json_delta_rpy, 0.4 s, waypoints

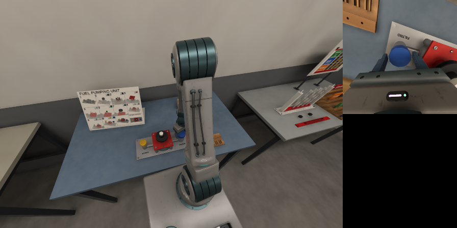R 376 -59 85, 0 0 -100, -34 94 0, 69. Base. Camera -2 127 758, 63 -19 -75, -29 -96 0

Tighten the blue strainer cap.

{"arm": {"rotation": {"roll": 0.0, "pitch": 0.0, "yaw": 18.9}}, "base": {"forward": -0.3, "left": 0.0, "turn_left": 0.0}}
